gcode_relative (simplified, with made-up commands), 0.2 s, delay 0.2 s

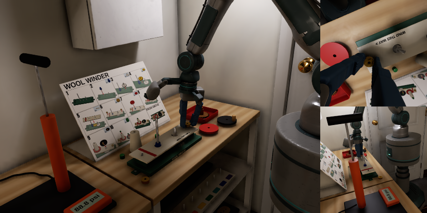R 479 146 63, 7 9 -99, 57 81 12, 23. Base. Camera -129 870 517, 66 -65 -37, -71 -70 -6

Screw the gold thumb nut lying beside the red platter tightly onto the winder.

G91 G1 X1.0 Y-3.8 Z0.0 A-0.1 B-0.3 C-20.9 S11.1
